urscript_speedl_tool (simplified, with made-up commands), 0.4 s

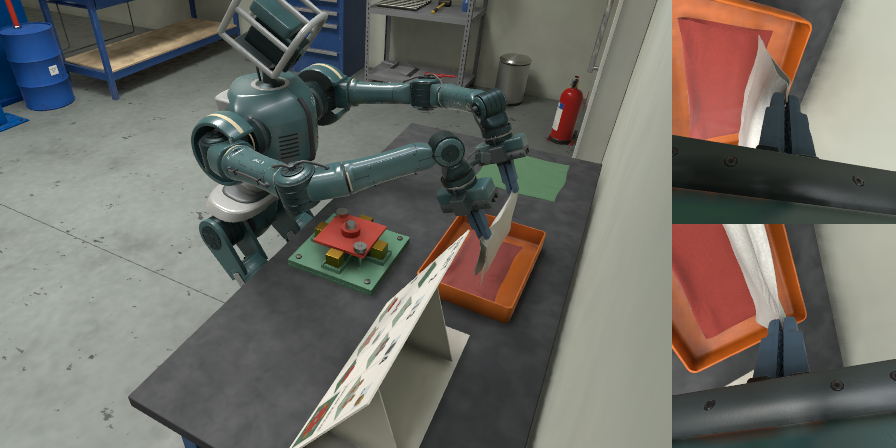R 309 640 854, 46 87 -15, 72 -47 -52, 3. L 421 641 1036, 34 88 -34, 79 -46 -41, 3. Base. Camera 819, 0 58 81, 100 1 0

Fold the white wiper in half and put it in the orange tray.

right: speedl(in_tool([-0.008, 0.066, 0.091, -0.16, 0.00, -0.01]), a=5)
right: rq_move(244)
left: speedl(in_tool([0.005, 0.070, 0.094, -0.16, 0.02, 0.00]), a=5)
left: rq_move(243)
set_base([0.000, 0.000, 0.000])
